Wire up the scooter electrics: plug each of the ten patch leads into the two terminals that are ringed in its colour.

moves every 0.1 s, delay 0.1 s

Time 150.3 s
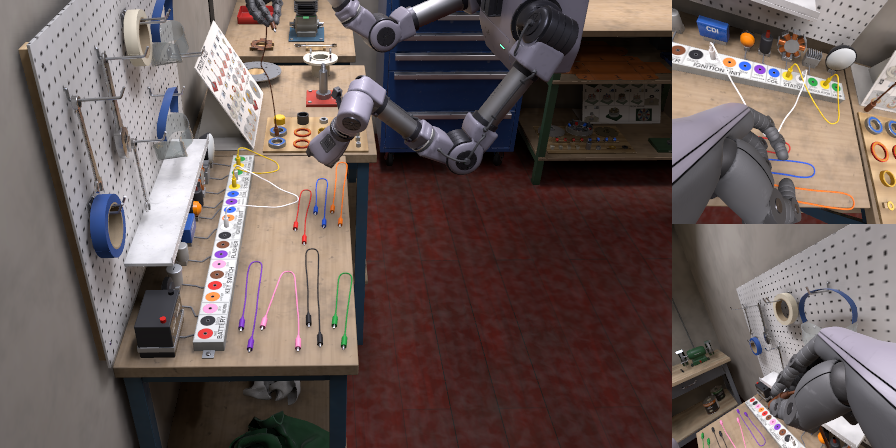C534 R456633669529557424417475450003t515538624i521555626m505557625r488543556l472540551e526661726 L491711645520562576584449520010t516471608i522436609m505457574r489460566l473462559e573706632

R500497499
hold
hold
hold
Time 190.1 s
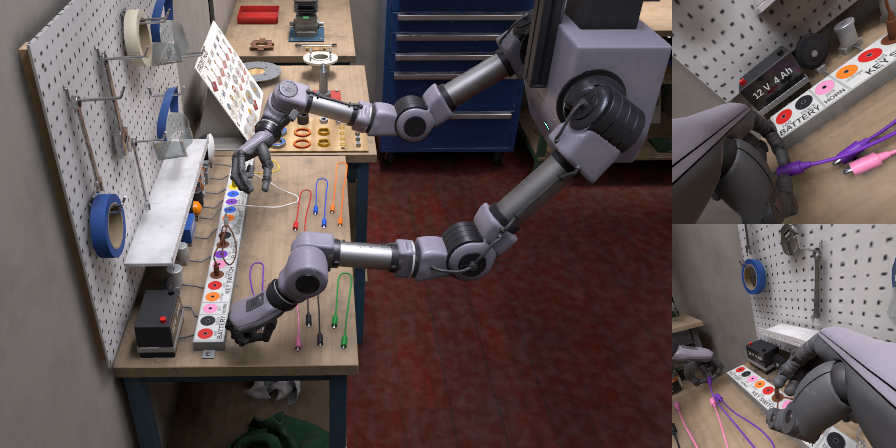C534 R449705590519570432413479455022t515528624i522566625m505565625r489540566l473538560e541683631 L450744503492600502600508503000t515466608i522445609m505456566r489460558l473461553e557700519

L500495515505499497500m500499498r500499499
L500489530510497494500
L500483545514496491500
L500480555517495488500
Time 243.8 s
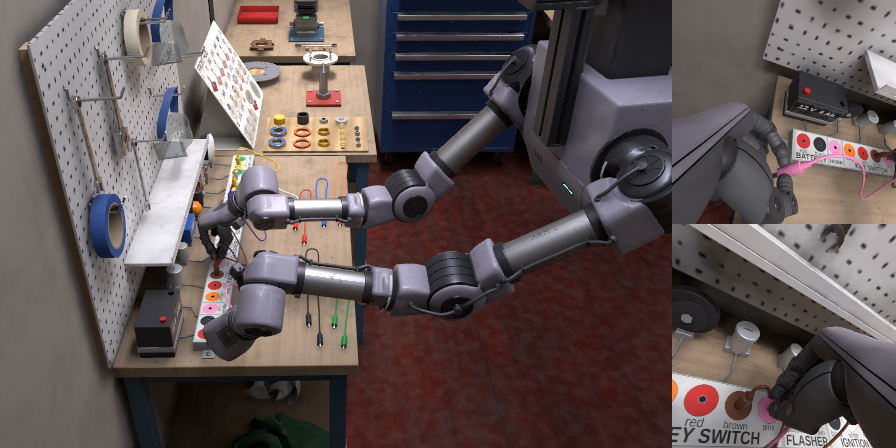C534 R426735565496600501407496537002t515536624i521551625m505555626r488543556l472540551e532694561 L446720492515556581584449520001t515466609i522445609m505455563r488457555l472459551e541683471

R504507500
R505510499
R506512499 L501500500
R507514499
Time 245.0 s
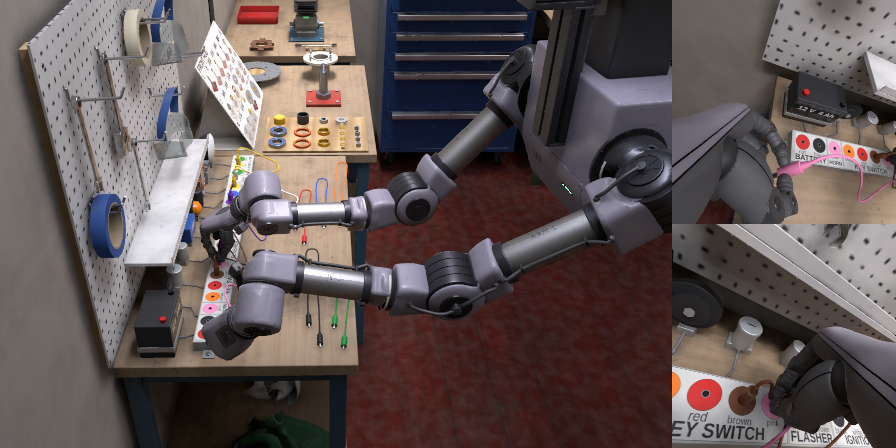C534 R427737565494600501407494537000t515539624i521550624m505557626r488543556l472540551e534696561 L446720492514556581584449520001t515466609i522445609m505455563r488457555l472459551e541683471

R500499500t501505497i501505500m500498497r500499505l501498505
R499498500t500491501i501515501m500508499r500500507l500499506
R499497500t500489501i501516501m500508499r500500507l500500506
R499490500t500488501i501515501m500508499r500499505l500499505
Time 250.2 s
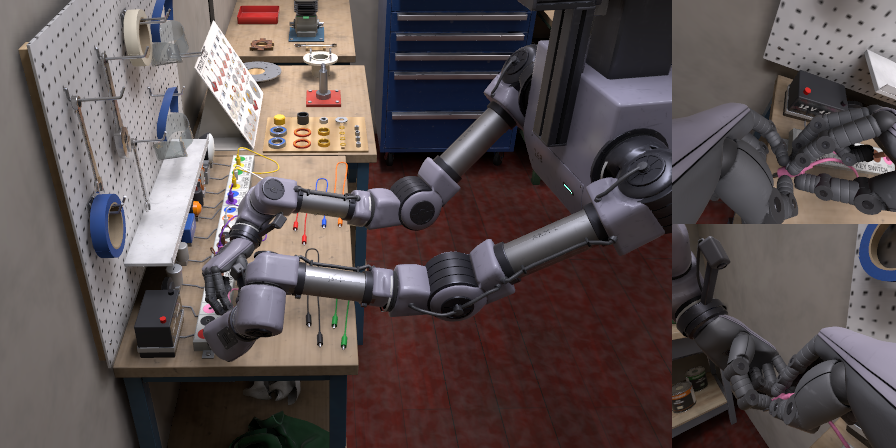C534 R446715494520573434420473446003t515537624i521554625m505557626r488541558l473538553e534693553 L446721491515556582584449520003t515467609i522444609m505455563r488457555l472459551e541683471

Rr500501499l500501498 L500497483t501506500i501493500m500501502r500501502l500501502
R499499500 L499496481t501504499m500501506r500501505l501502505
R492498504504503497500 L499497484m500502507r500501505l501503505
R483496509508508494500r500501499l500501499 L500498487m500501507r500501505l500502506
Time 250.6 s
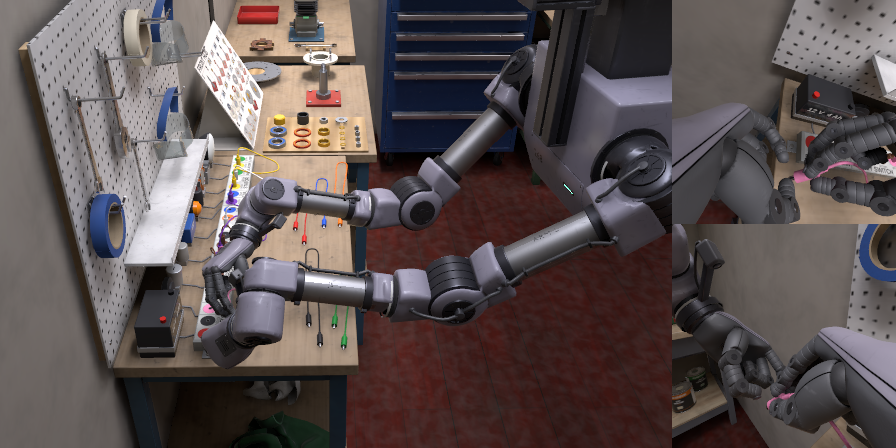C534 R446715494520572434420473446003t515537624i521554625m505557626r488542556l472539551e534693553 L446720486514556582584449520009t516472609i522438609m505456565r488458557l472461553e541682467

R475494513513512492500t502516494m500491496 L500499493t500499500i500499500m500500506r500501505
R472496517517515490500 Lr500501505l500500503
R472496520519518490500t502518494i499491497m500490496 Lr500501504
R474497523519519490500t502519493m500489495
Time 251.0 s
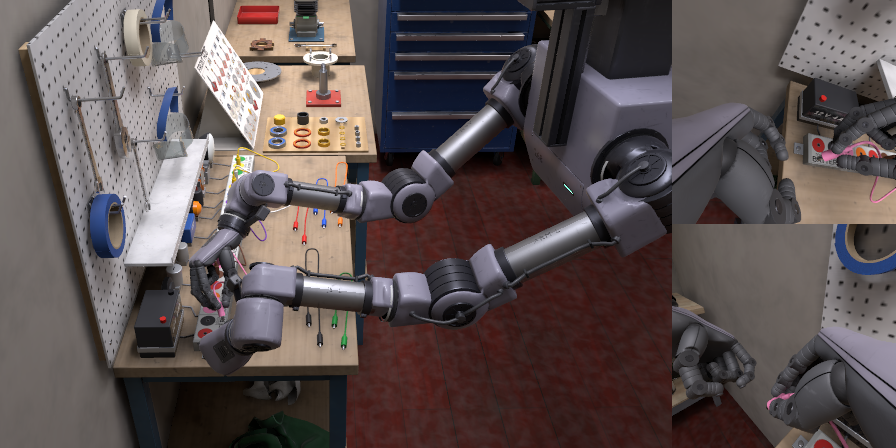C534 R437713499519580443411490456003t515538624i521554625m505557626r488543555l472540550e528686550 L446719482515556581584449520010t516471608i522436609m505457573r489459564l473463559e540681465

R479500524519520492500t502520492i499490496
R482502525519521495500 L500500500
R488504525520522497500m500488494
R492505526519523499500
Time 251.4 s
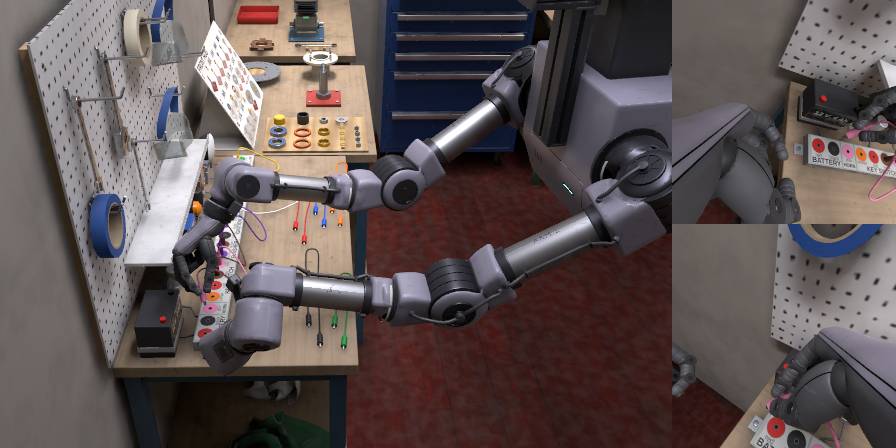C534 R427713510516591461402509483002t515538624i521553625m505557626r488543555l472540550e523677547 L446719482515556581584449520009t516471608i522436609m505457574r489460566l473462559e540681465

R497508525519523502500
R502510524519522504500
R507513520517520506500
R508515517515517507500
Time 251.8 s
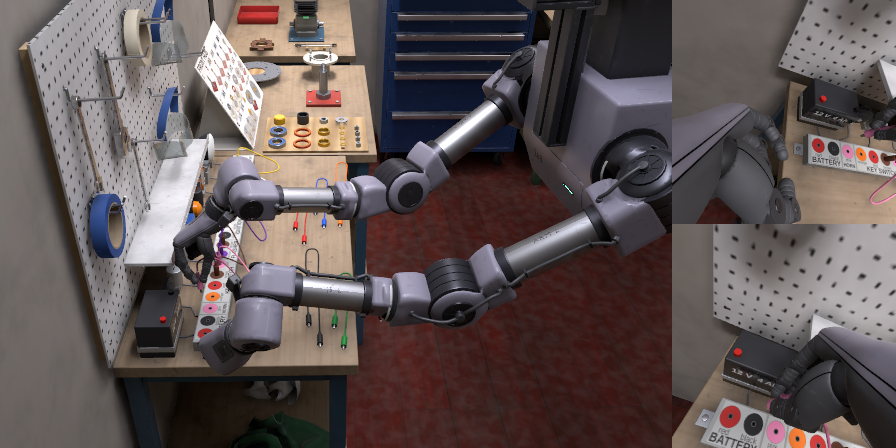C534 R425716521505598482402508517002t515538624i521553625m505557626r488543555l472540550e526678542 L446719482515556581584449520009t516471608i522436609m505457574r489460566l473462559e540681465

R508521513512513506500
R505523507507508504500
R502525503504504502500t502518493i499492497m500489495
R500524501t502514495i500494498m500491496
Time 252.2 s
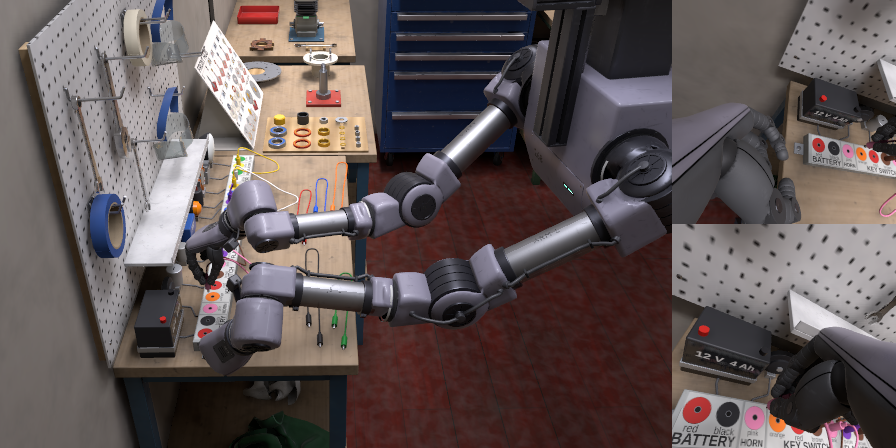C534 R428724527495600498407497535002t515538624i521553625m505557626r488543555l472540550e531683539 L446719482515556581584449520009t516471608i522436609m505457574r489460566l473462559e540681465

R499519501
R499513501
R500507500
hold
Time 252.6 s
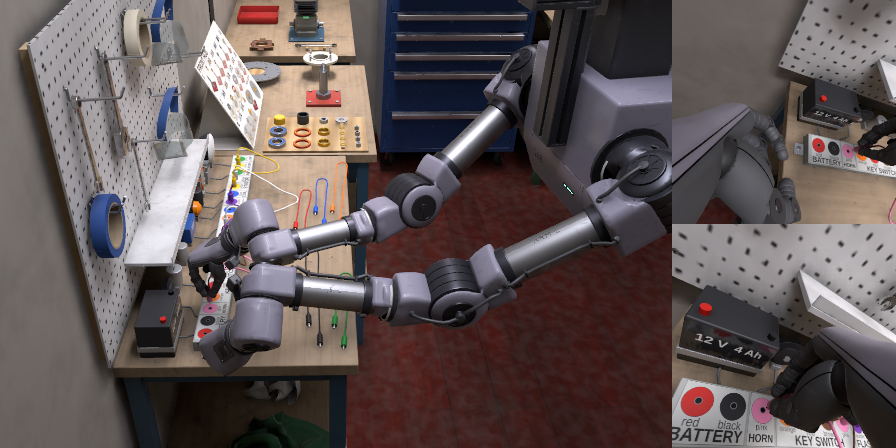C534 R427732528495600500407495537002t515538624i521553625m505557626r488543555l472540550e531684540 L446719482515556581584449520009t516471608i522436609m505457574r489460566l473462559e540681465

hold
R500500500
hold
R500501499502500500500
R499502498504500500500
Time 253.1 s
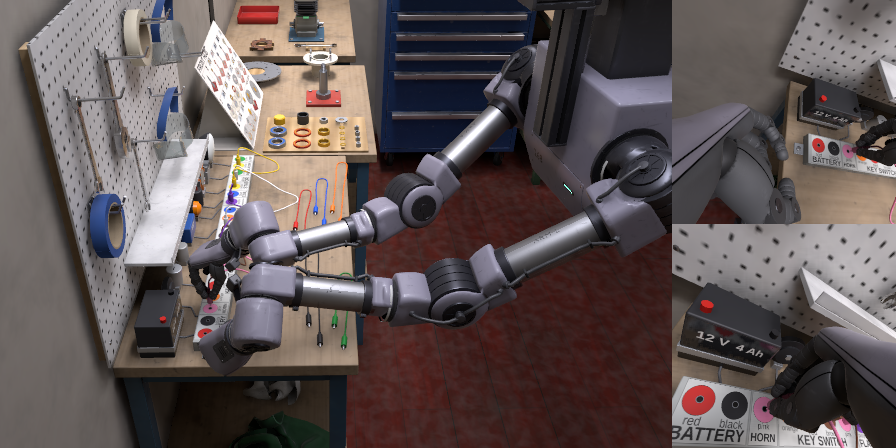C534 R427732528495600500407495536002t515538624i521553625m505557626r488543555l472540550e532684540 L446719482515556581584449520009t516471608i522436609m505457574r489460566l473462559e540681465

R499503497506500500500
R499503497506500500500
R500505498504500500500
R500507499
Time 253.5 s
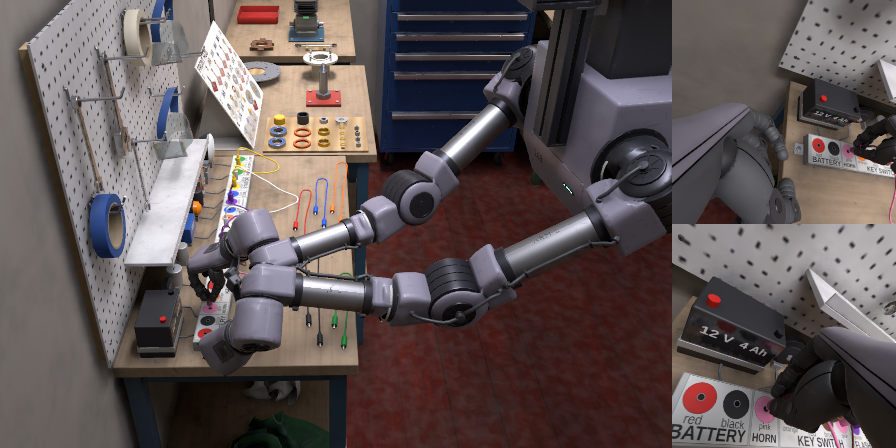C534 R427734527495600508407492536002t515538624i521553625m505557626r488543555l472540550e530681539 L446719482515556581584449520009t516471608i522436609m505457574r489460566l473462559e540681465

R501507500
R502506500
Rt502516494i499493497m500490495
Rt502518493i499492496m500489494
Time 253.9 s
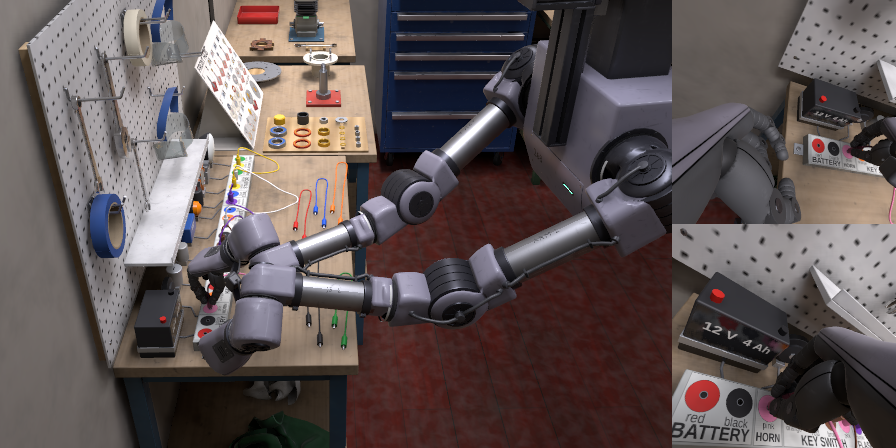C534 R427735527494600508407492536002t515538624i521553625m505557626r488543555l472540550e530681539 L446719482515556581584449520009t516471608i522436609m505457574r489460566l473462559e540681465

Rt502520492i499491496m500488494
hold
Rt502522491i499491496m500487494
R501503501t504532484i499485493m500482490r500500501l500500501
R501503502t505535482i499484492
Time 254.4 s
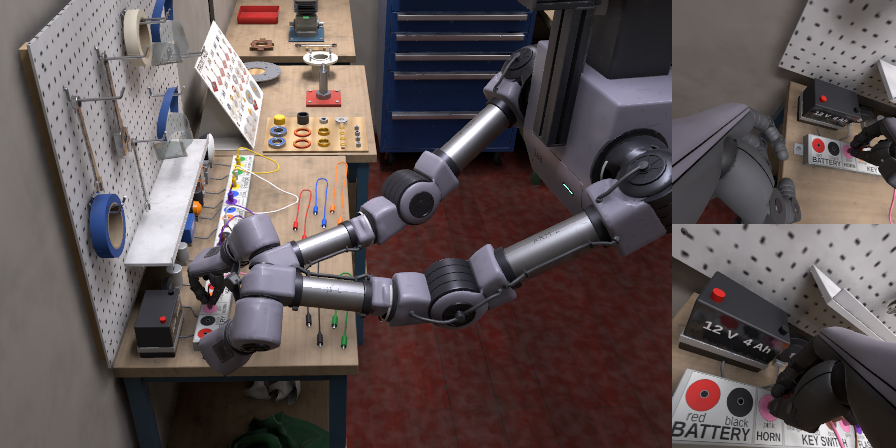C534 R427735527494600508407492536002t515538624i521553625m505557625r488543555l472540550e530681539 L446719482515556581584449520009t516471608i522436609m505457574r489460566l473462559e540681465

R502506502m500481489
R504509501
R506512501i499485493r500500499l500500499
R507514501
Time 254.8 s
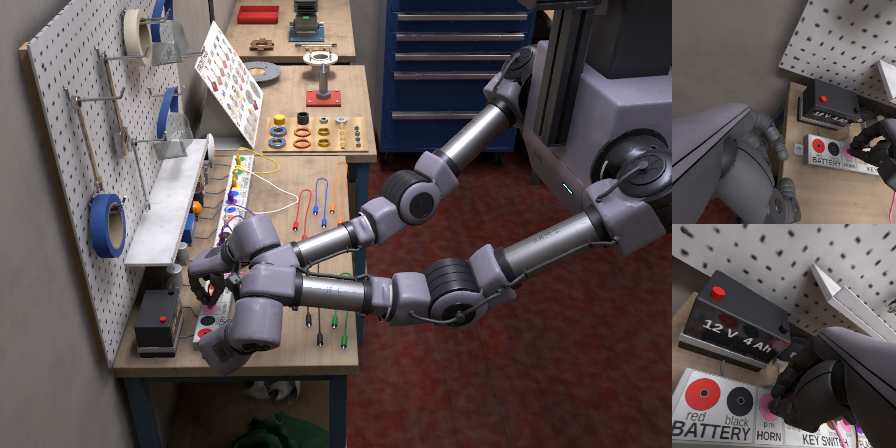C534 R427736527494599508407491536000t515539624i521552624m505557625r488543556l472540551e530682539 L446719482514556581584449520009t516471608i522436609m505457574r489460566l473462559e540681465

R508516502
R508517501
hold
R509517502
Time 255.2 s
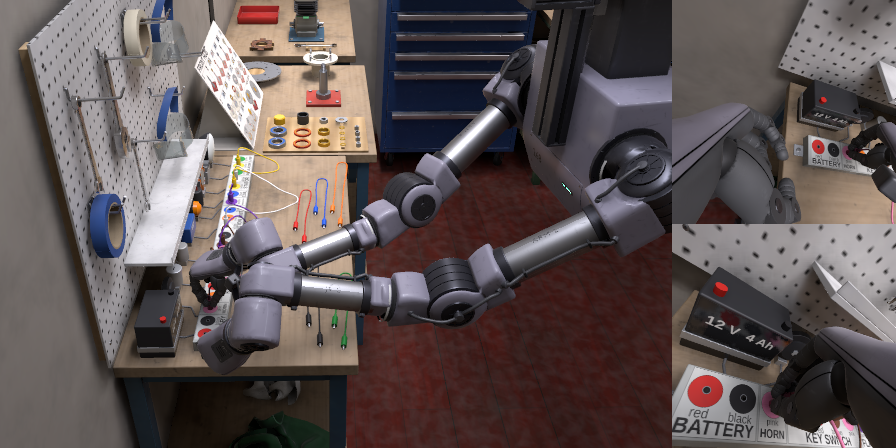C534 R427737527493599508407490536000t515540623i521552624m505558625r488543555l472540550e532683539 L445719482514556581584449520009t516471608i522436609m505457574r489460566l473462559e540681465

hold
hold
R506511502 L504502491494501501500
R504507501t503525488i499488495m500484493 L505503481486503503500
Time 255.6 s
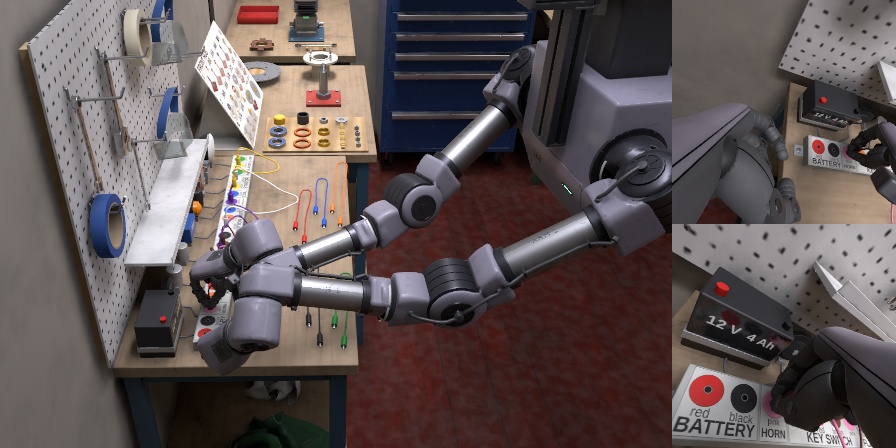C534 R428737526493599508407490536000t515541623i521552624m505558625r488543555l472540550e532683539 L445719482514557581584450520009t516471608i522436609m505457574r489460566l473462559e540681465

R501503501t501509497i500496498m500494498 L505504471479504505500
R500500500t500499500i500501500m500499500 L504505467476505507500
R499499500m500500499 L504506464473505507500
R500498501i500501500m500500499 L504507463472505507500
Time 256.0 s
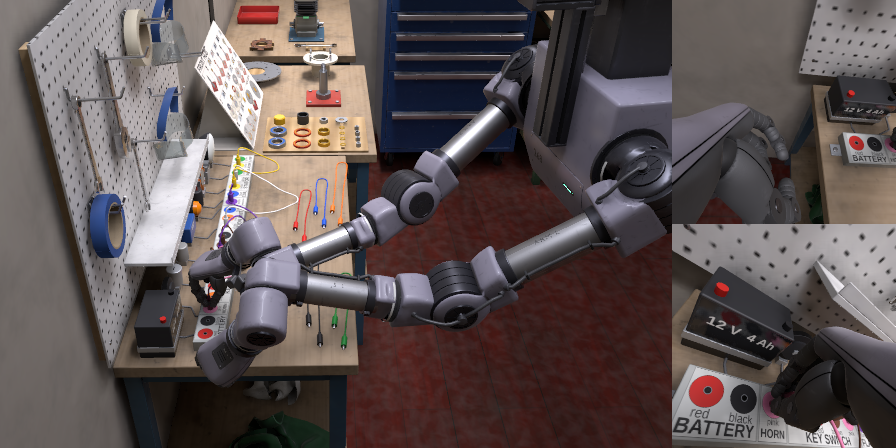C534 R427737526495600508407492536003t515539624i521553624m505560626r488543555l472540550e530681539 L447722469513579560589464528009t516471608i522436609m505457574r489460566l473462559e541683465

R500492501t500500499i500501500m500500499 L504509463472505508500
R500485501t500498500i500503500m500502500 L505510462472505508500
R500478500500500499500t500492500i501508500m500505499r500499503l500499503 L504510466474505507500
R501475500498499498500t500490501i501511501m500506500r500499505l500499504 L503510469476504506500
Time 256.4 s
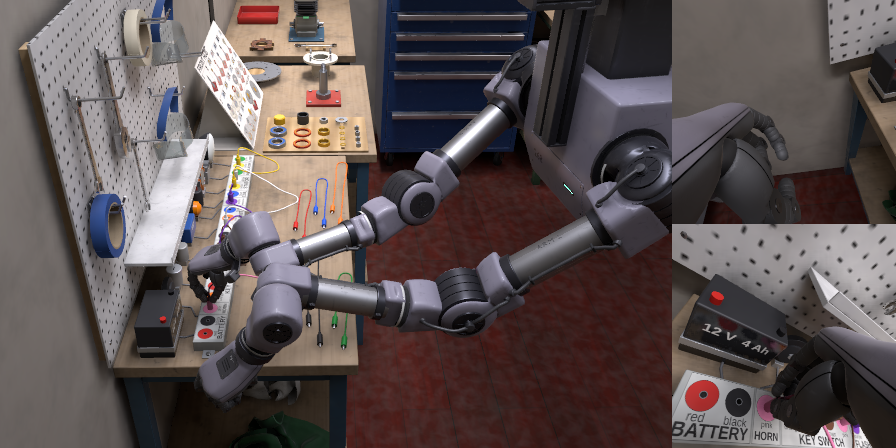C534 R428732527495600508407493536008t515536623i521557624m505563626r488542556l472540551e530681538 L448726450505598520594489531009t516471608i522436609m505457574r489460566l473462559e546689467

R502476499494496495500m500503500r500499505l500499505 L502508478482503504500
R504477498490492492500r500499506l500499505 L502506486488502503500
R506479495485488489500m500499500r500499505l500499504 L501503493493501502500
R507481490482484488500r500499505l500499504
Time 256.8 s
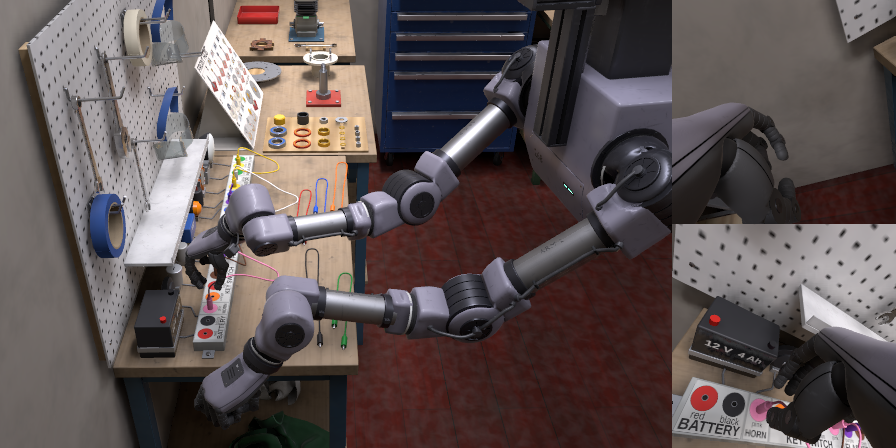C534 R429723525503600498404503529022t515529624i522565625m505566626r489541562l473538556e530681539 L449729442501600502596499530009t516471608i522436609m505457574r489460566l473462559e549692468

R508483486480481490500
R507484483479480493500
R508486481478479496500
R507487480478479498500
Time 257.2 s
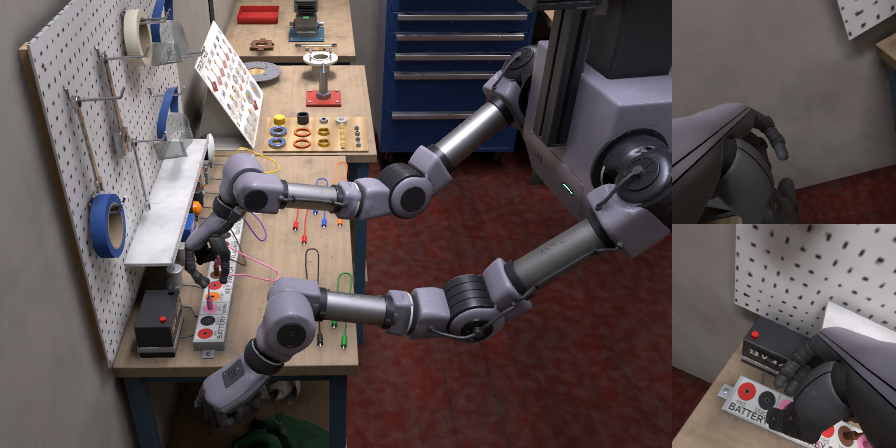C534 R433716518519594473402519499022t515528624i522565625m505565625r489540566l473538560e527681544 L449729442500600500596500530009t516471608i522436609m505457574r489460566l473462559e549693468

R508487479478478501500
R507487480478479504500
R507488481478480507500
R508490482478481509500
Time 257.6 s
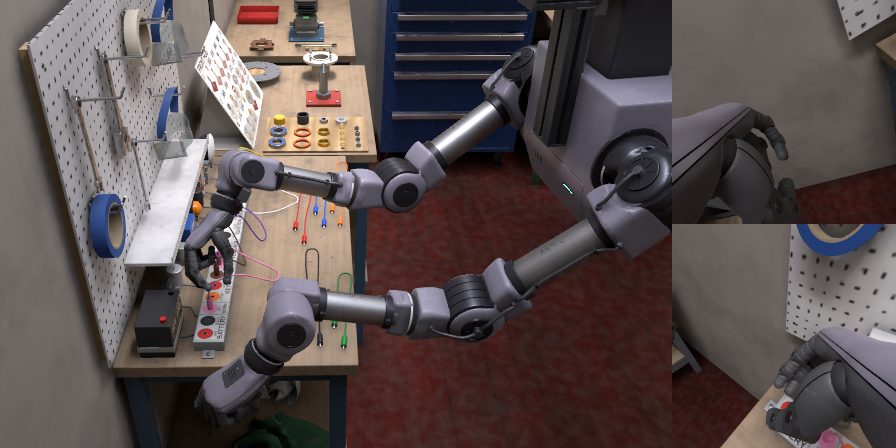C534 R436710509527584453407510465022t515528624i522565625m505565625r489540566l473538560e525681550 L449729442500600500596500530009t516471608i522436609m505457574r489460566l473462559e549693468

R508491484479482510500
R508494488481484509500
R506495491486489507500
R503498495491493505500
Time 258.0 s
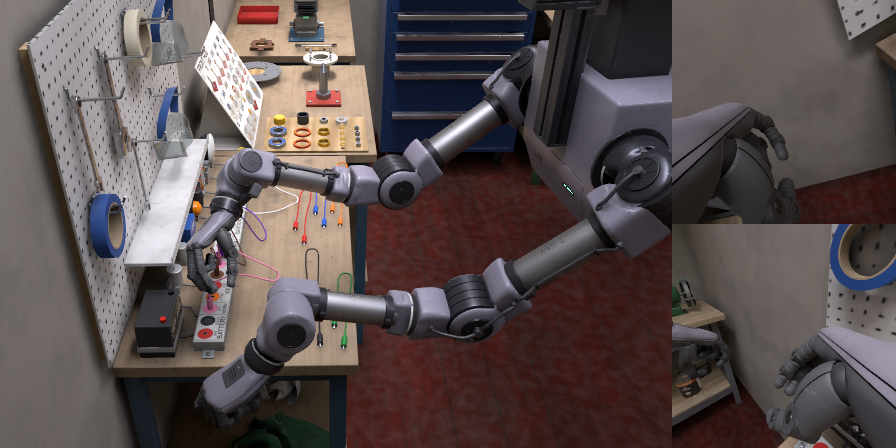C534 R439706502530573439419485443022t515528624i522565625m505565625r489540566l473538560e524683557 L449729442500600500596500530009t516471608i522436609m505457574r489460566l473462559e549693468

R502500497495497503500 L500500500
hold
hold
hold
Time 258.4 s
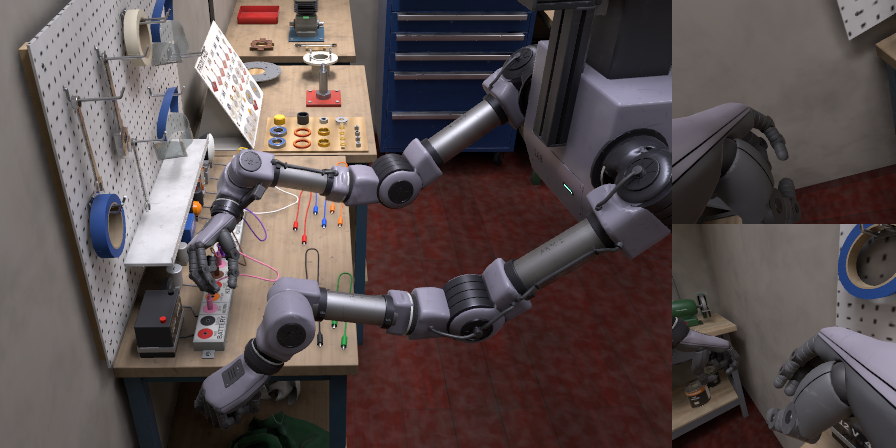C534 R440705501529571436422479441022t515528624i522565625m505565625r489540566l473538560e524684558 L449729442500600500595499530009t516471608i522436609m505457574r489460566l473462559e549693468

B500499500
B499496500
B497491500
B495484499
B492476499
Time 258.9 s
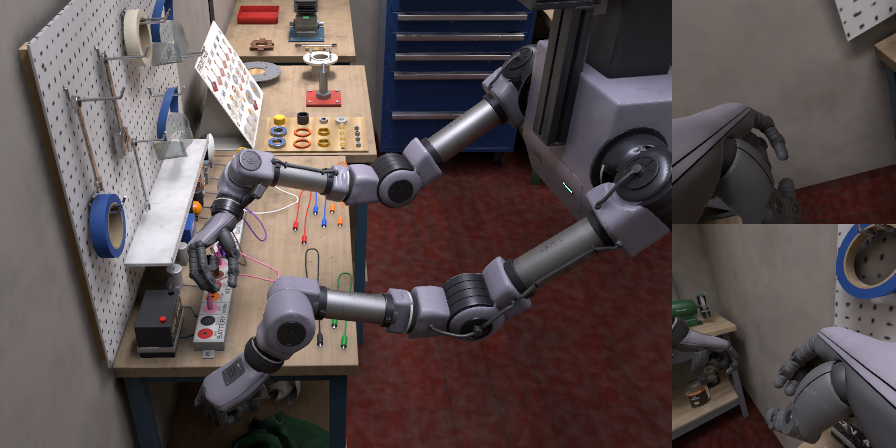C534 R440705503530571436422479441022t515528624i522565625m505565625r489540566l473538560e524684560 L449729443500600500596500530009t516471608i522436609m505457574r489460566l473462559e549693470

B490469499
B488463498
R500500501 B487457498
B485452498
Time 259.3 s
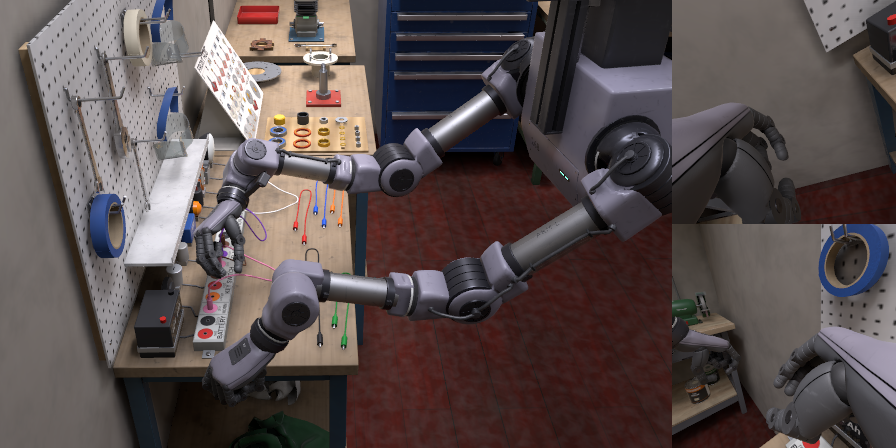C534 R442705516529571435422479441022t515528624i522565625m505565625r489540566l473538560e526684572 L450729456501600500596499529009t516471608i522436609m505457574r489460566l473462559e551693483

B483446498
B481443497
B480438497
B479434497
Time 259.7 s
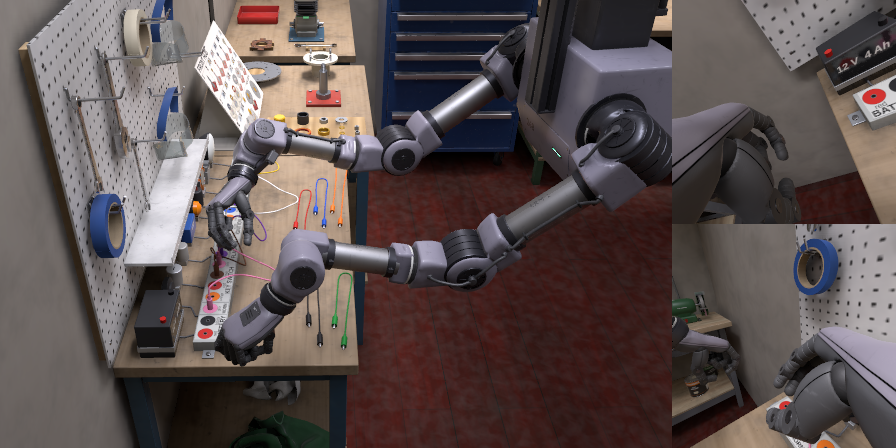C534 R444705539529571435421479442022t515528624i522565625m505565625r489540566l473538560e529683595 L453729480501600500596499529009t516471608i522436609m505457574r489460566l473462559e553693505

B478431497
B478430497
B477428497
B477426497
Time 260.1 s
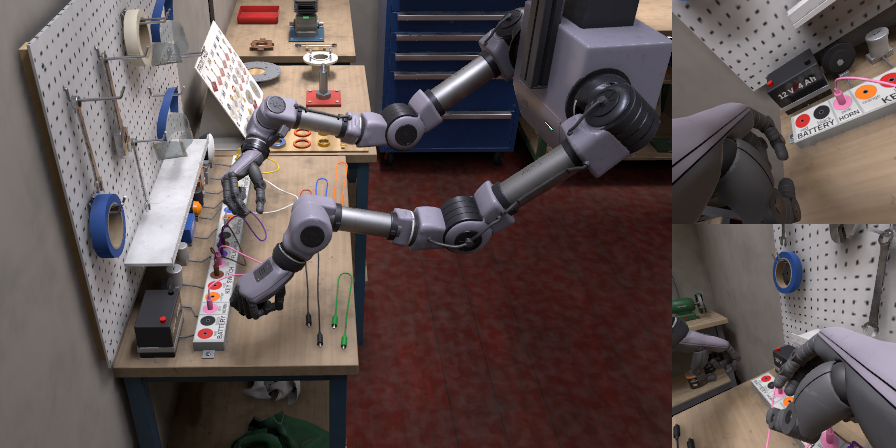C534 R448705570528571435421479443022t515528624i522565625m505565625r489540566l473538560e533683625 L456729510501600500596499528009t516471608i522436609m505457574r489460566l473462559e557693535

B477427497
B477428497
B477429497
B478431497
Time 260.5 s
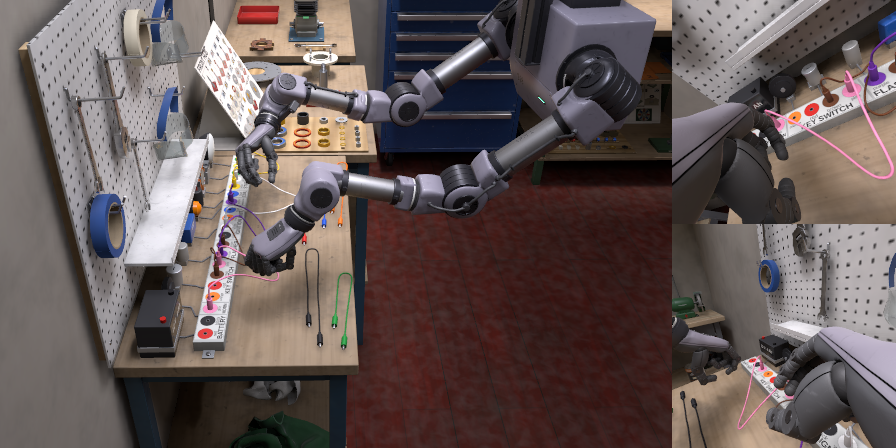C534 R453705602528571435420479443022t515528624i522565625m505565625r489540566l473538560e538683657 L460729543500600500596500527009t516471608i522436609m505457574r489460566l473462559e561693567

B478432497
B480436497
B481440497
B483446498
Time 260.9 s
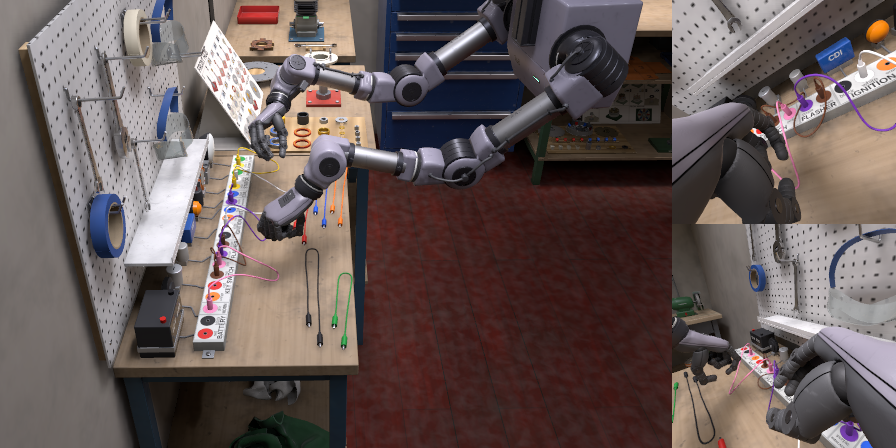C534 R457705633527571435420479444022t515528624i522565625m505565625r489540566l473538560e543683687 L464729573500600500597499526009t516471608i522436609m505457574r489460566l473462559e565693596

B484451498
B486456498
B487461498
B490468499
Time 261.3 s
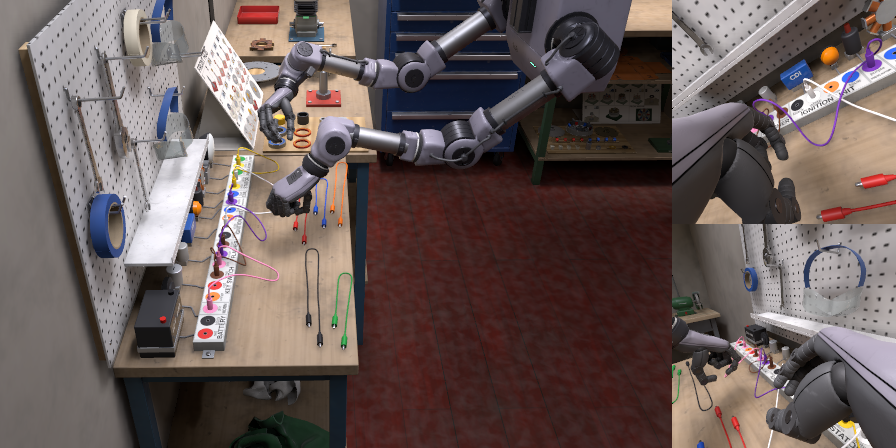C534 R461705658527571434419479445022t515528624i522565625m505565625r489540566l473538560e548683713 L468729598501600500597499525009t516471608i522436609m505457574r489460566l473462559e569693622

B492474499
B494481499
B496488499
hold
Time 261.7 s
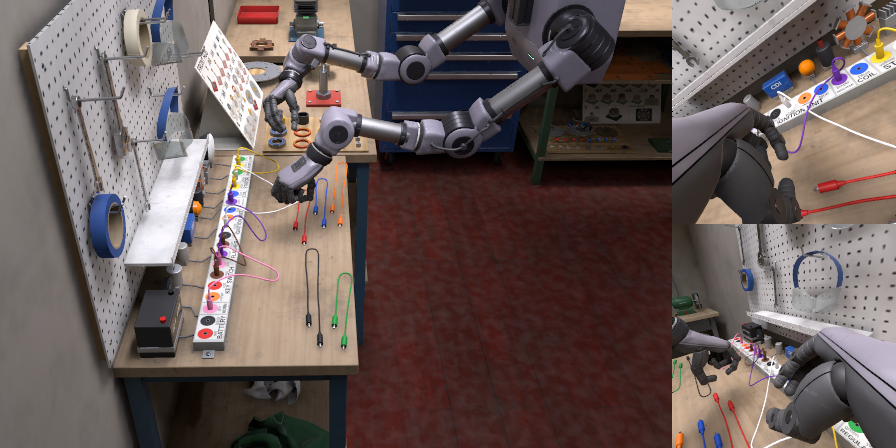C534 R463705669526571434419479445022t515528624i522565625m505565625r489540566l473538560e549683722 L469729609500600500597499525009t516471608i522436609m505457574r489460566l473462559e571693631

hold
hold
L499515500500501498500 B500499500
L499530501500502496500
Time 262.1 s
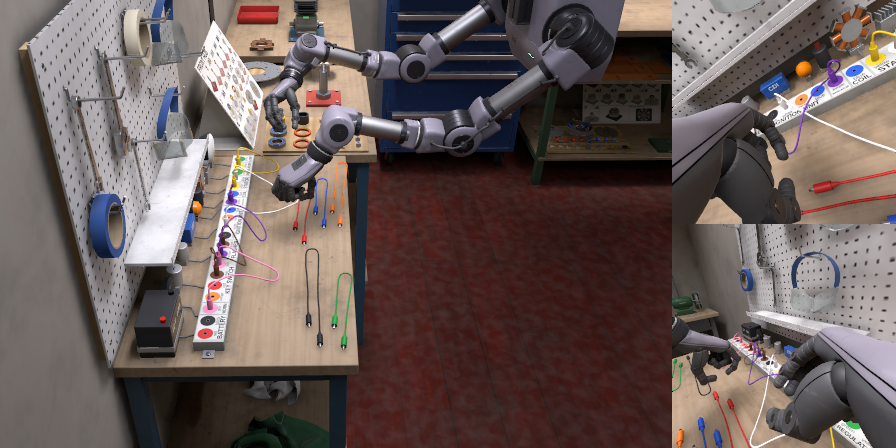C534 R463705669526571434419479445022t515528624i522565625m505565625r489540566l473538560e549683722 L469729609500600500597500525009t516471608i522436609m505457574r489460566l473462559e571693631

L498540501500502494500
L498540500500502495500
L498534499500502497500
L499524500500501499500
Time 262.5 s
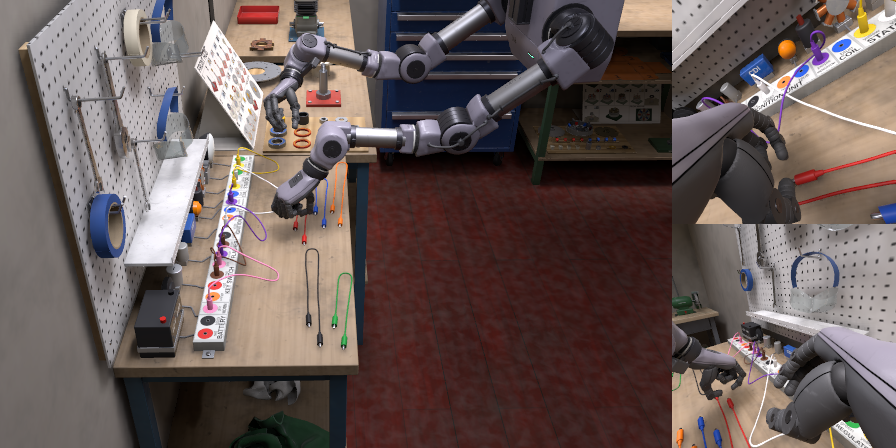C534 R463705669526571434419479445022t515528624i522565625m505565625r489540566l473538560e549683722 L469745610508600500597492522009t516471608i522436609m505457574r489460566l473462559e567689629

L500514500
L500509500
hold
hold
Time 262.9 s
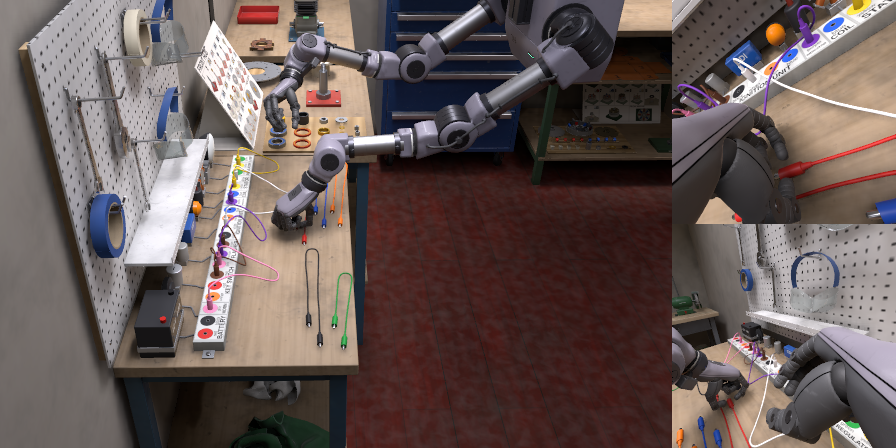C534 R463705669526571434419479445022t515528624i522565625m505565625r489540566l473538560e549683722 L469750610509600500597492522009t516471608i522436609m505457574r489460566l473462559e567688629

hold
Li500500501
hold
L501501499
Li500499501
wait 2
L501501501t500497500i500503500
Lt500495500i500505500
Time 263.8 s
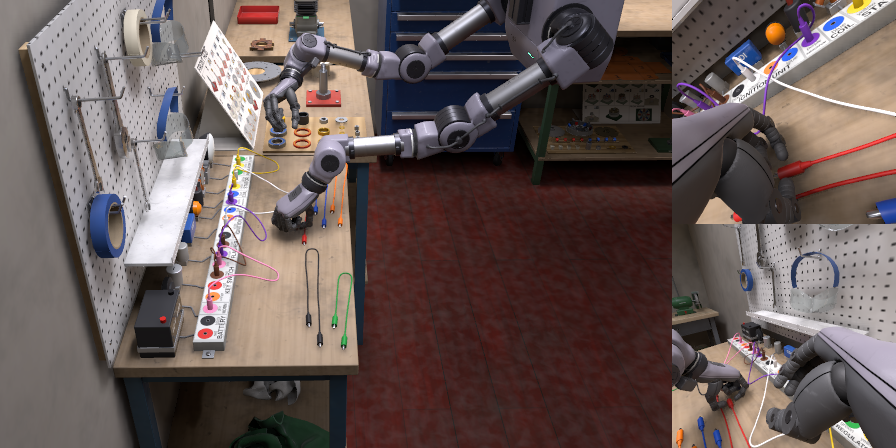C534 R463705669526571434419479445022t515528624i522565625m505565625r489540566l473538560e549683722 L469750610508600500597492522009t516471608i522436610m505457574r489460566l473462559e567689629

L501502501
Li500505500
Lt500498500i500504500
L501501501t500503500i500504500
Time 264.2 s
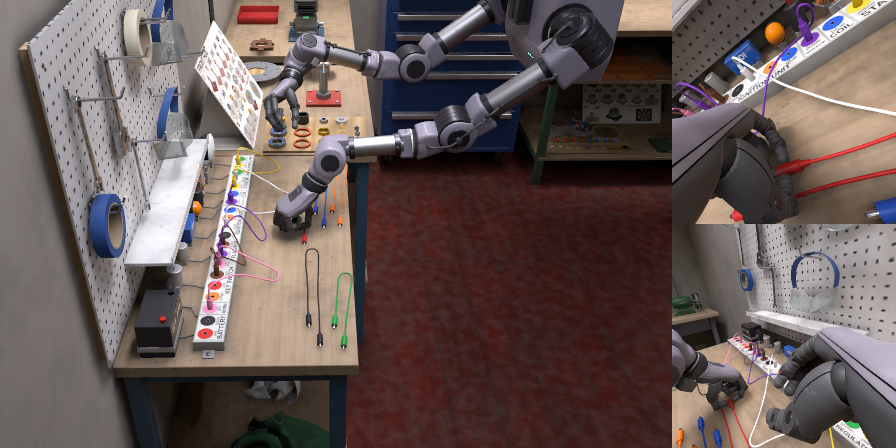C534 R463705669526571434419479445022t515528624i522565625m505565625r489540566l473538560e549683722 L469751610508600500597492522002t516466608i522441609m505457574r489460566l473462559e567689629

Lt500500499i500501499
L501500501t501497498i500502498m500500498r500500498l500500499
L501496500t501493497i500503498m500500497r500500497l500500497
L500491500m500500497
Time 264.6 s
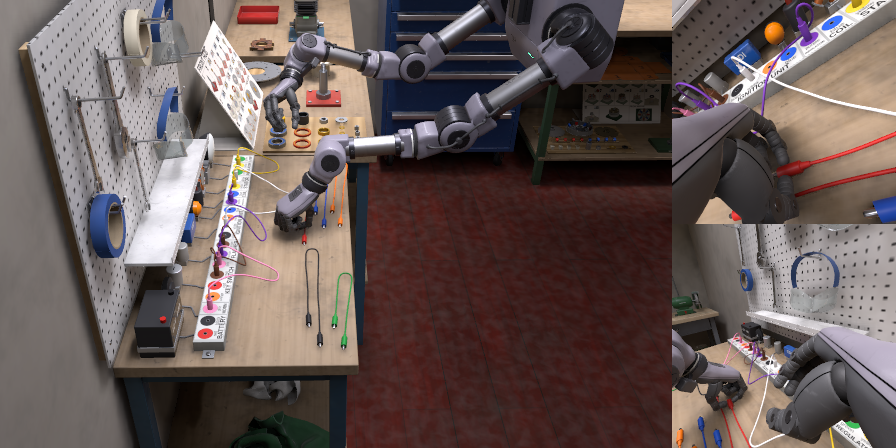C534 R463705669526571434419479445022t515528624i522565625m505565625r489540566l473538560e549683722 L469751610509600500597492522002t516467608i522444608m505457573r489460565l473462559e567689629

L499486500t501494498i500505498m500500497r500500497
L499485500m500500497r500500497l500500498
L500487500i500506498m500500497l500500498
L500491500t501494498m500500497r500500497l500500498
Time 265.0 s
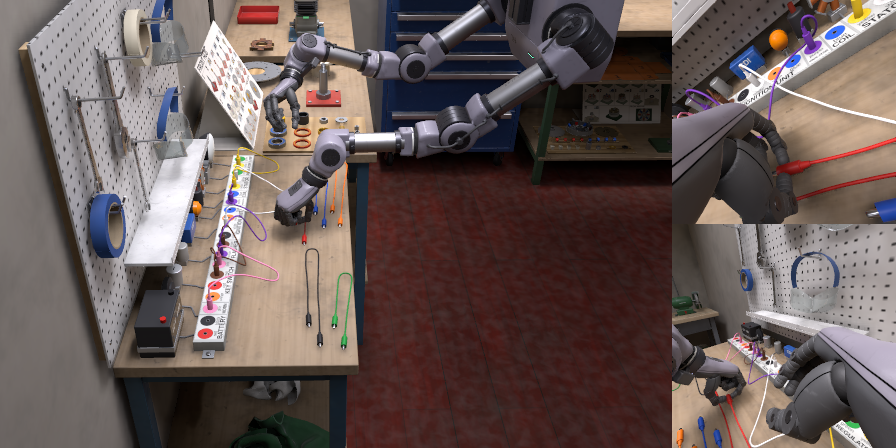C534 R463705669526571434419479445022t515528624i522565625m505565625r489540566l473538560e549683722 L469746610508600500597492522000t516465608i522444609m505457569r489460562l473462556e568689630

Lm500500497l500499498
L500498500m500500497r500499497l500499498
hold
Lm500499498r500499498l500499498
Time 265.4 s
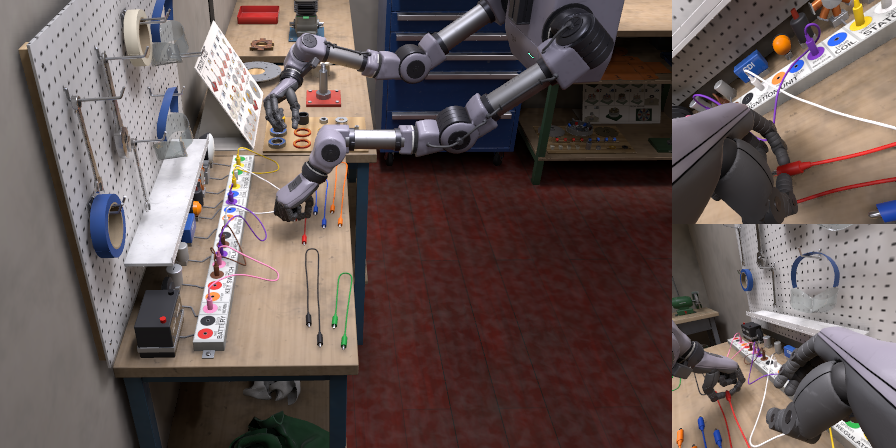C534 R463705669526571434419479445022t515528624i522565625m505565625r489540566l473538560e549683722 L469744610508600500597492522000t515465608i522444609m505457565r488459558l473462553e568690630

L500500502
L499495511506498498500
L499489522512496497500m500499499r500499499l500499499
L497483533518494496500
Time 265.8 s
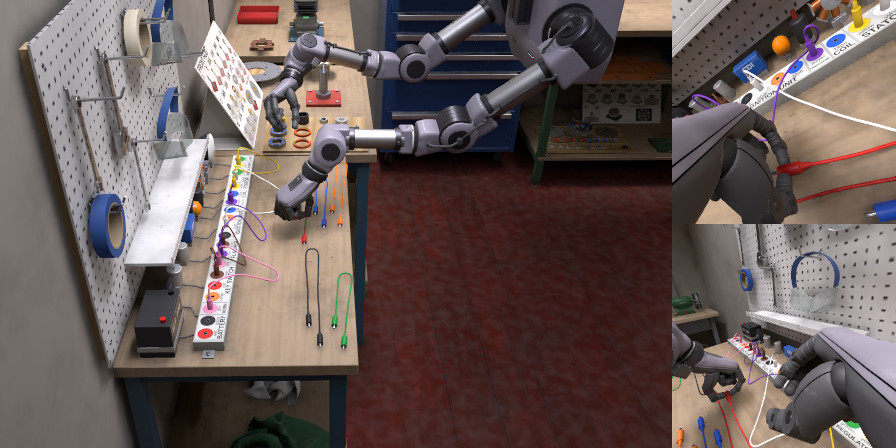C534 R463705669526571434419479445022t515528624i522565625m505565625r489540566l473538560e549683722 L469743612510599503597490522000t515465608i522444609m505456564r488459557l472461551e567689630

L498480541522493495500
L498478546524492494500
L499477548525492493500
L499477550526493493500
